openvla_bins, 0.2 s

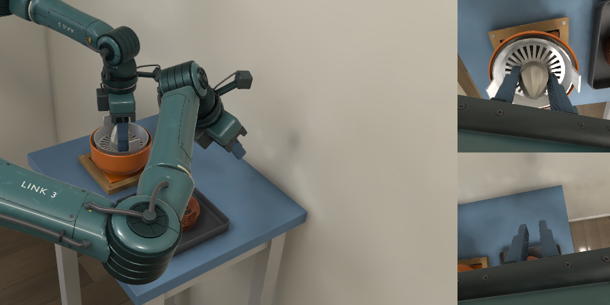R 10 -7 1052, 39 48 79, 64 47 -60, 18. L -222 -29 1179, -9 81 58, 25 58 -78, 43. Base. Camera 755, 9 -81 -58

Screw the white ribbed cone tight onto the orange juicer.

128 128 128 128 128 128 42 128 128 128 127 128 128 76 128 128 128
